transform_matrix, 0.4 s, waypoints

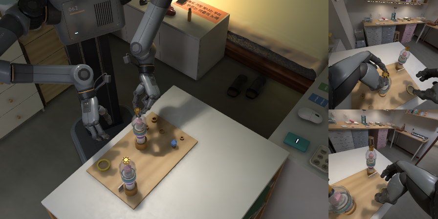R 516 -115 192, 20 36 -91, 80 -59 -6, 50, tips 17 13 123, 27 80 125, 6 80 124, -13 40 66. L 518 18 236, 11 -59 -80, -93 -34 12, 7, tips 16 -31 123, 25 -64 124, 6 -45 63, -14 -43 56. Camera 1372 -289 1279, -59 28 -76, 45 89 -1
right matrix: 0.560 0.803 0.204 0.516 0.718 -0.593 0.364 -0.115 0.413 -0.057 -0.909 0.192; gripper: 0.050; thumb: 0.017 0.013 0.123; index: 0.027 0.080 0.125; middle: 0.006 0.080 0.124; ring: -0.013 0.040 0.066
left matrix: 0.344 -0.932 0.111 0.518 -0.731 -0.340 -0.591 0.018 0.589 0.122 -0.799 0.236; gripper: 0.007; thumb: 0.016 -0.031 0.123; index: 0.025 -0.064 0.124; middle: 0.006 -0.045 0.063; ring: -0.014 -0.043 0.056

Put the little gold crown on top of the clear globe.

left matrix: 0.333 -0.935 0.125 0.519 -0.731 -0.339 -0.592 0.019 0.596 0.106 -0.796 0.233; gripper: 0.000; thumb: 0.019 -0.042 0.120; index: 0.024 -0.054 0.121; middle: 0.006 -0.045 0.064; ring: -0.013 -0.042 0.057
